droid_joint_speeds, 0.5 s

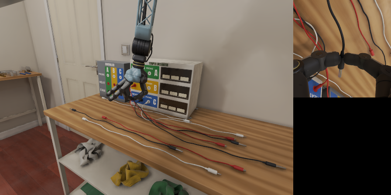R joints 6 65 17 105 -25 18 -118, 627 120 949, -10 14 -99, -81 57 16, 4, tips 0 -15 156, 30 124 158, 0 12 158, -30 126 155. Torso joints 835. Camera 39 -326 1222, 81 49 -33, 53 -85 3

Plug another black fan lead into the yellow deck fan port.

[0.08, 0.00, 0.12, -0.09, 0.52, -0.06, 0.61, 1.00, 0.000, 0.000, 0.000, 0.000, 0.000, 0.000, 0.000, 0.000, 0.000, 0.000, 0.000, 0.000, 0.000]
